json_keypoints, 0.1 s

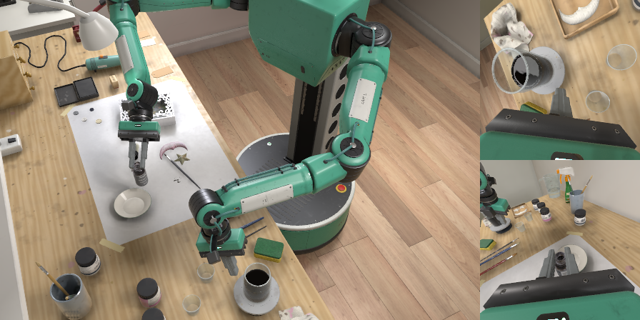R 736 -59 936, 67 57 -48, 65 -76 0, 19. L 772 338 867, -1 36 -93, 54 -78 -31, 0. Camera 1183 724 1915, -50 -44 -75, -66 75 0
{"right": {"points": [655.5, -126.9, 993.5, 723.0, -43.7, 936.0, 748.5, -73.5, 936.1]}, "left": {"points": [773.1, 294.0, 979.2, 777.0, 329.8, 864.3, 766.3, 345.5, 870.6]}}

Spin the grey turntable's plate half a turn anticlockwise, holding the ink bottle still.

{"right": {"points": [683.4, -117.8, 988.3, 751.6, -35.4, 930.8, 775.7, -63.7, 930.9]}, "left": {"points": [773.8, 284.9, 1010.6, 777.5, 320.8, 895.7, 766.8, 336.5, 902.0]}}
